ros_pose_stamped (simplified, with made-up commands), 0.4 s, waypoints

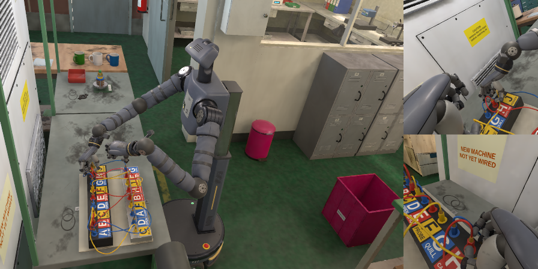R 613 163 73, -22 50 -84, 87 49 7, 9, tips 17 30 107, 18 64 108, 6 44 73, -10 40 66, -22 39 58. L 503 261 254, 18 -32 -93, -82 48 -32, 35, tips 15 -13 111, 15 -81 112, 7 -43 75, -10 -40 66, -21 -39 60. Base. Camera 569 1496 1237, -29 -78 -55, -96 26 14
right_pose: {position: {x: 0.6130, y: 0.1634, z: 0.0730}, orientation: {x: -0.474, y: -0.832, z: -0.172, w: 0.229}}
right_gripper: {position: 0.0087}
right_thumb: {thumb_x: 0.0172, thumb_y: 0.0301, thumb_z: 0.1068}
right_index: {index_x: 0.0178, index_y: 0.0637, index_z: 0.1080}
right_middle: {middle_x: 0.0059, middle_y: 0.0439, middle_z: 0.0730}
right_ring: {ring_x: -0.0097, ring_y: 0.0403, ring_z: 0.0656}
right_little: {little_x: -0.0218, little_y: 0.0392, little_z: 0.0581}
left_pose: {position: {x: 0.5028, y: 0.2614, z: 0.2536}, orientation: {x: -0.476, y: 0.859, z: -0.188, w: 0.002}}
left_gripper: {position: 0.0348}
left_thumb: {thumb_x: 0.0152, thumb_y: -0.0125, thumb_z: 0.1108}
left_index: {index_x: 0.0150, index_y: -0.0814, index_z: 0.1118}
left_middle: {middle_x: 0.0066, middle_y: -0.0433, middle_z: 0.0746}
left_ring: {ring_x: -0.0096, ring_y: -0.0399, ring_z: 0.0658}
left_little: {little_x: -0.0209, little_y: -0.0394, little_z: 0.0598}
base: {forward: 0.0000, left: 0.0000, turn_left: 0.000}

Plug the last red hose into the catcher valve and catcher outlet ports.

right_pose: {position: {x: 0.6138, y: 0.1601, z: 0.0788}, orientation: {x: -0.495, y: -0.854, z: -0.088, w: 0.133}}
right_gripper: {position: 0.0083}
right_thumb: {thumb_x: 0.0166, thumb_y: 0.0303, thumb_z: 0.1068}
right_index: {index_x: 0.0179, index_y: 0.0632, index_z: 0.1083}
right_middle: {middle_x: 0.0060, middle_y: 0.0438, middle_z: 0.0746}
right_ring: {ring_x: -0.0098, ring_y: 0.0403, ring_z: 0.0655}
right_little: {little_x: -0.0208, little_y: 0.0392, little_z: 0.0598}
left_pose: {position: {x: 0.5029, y: 0.2616, z: 0.2534}, orientation: {x: -0.476, y: 0.859, z: -0.188, w: 0.001}}
left_gripper: {position: 0.0349}
left_thumb: {thumb_x: 0.0145, thumb_y: -0.0122, thumb_z: 0.1109}
left_middle: {middle_x: 0.0066, middle_y: -0.0434, middle_z: 0.0747}
left_little: {little_x: -0.0207, little_y: -0.0395, little_z: 0.0600}
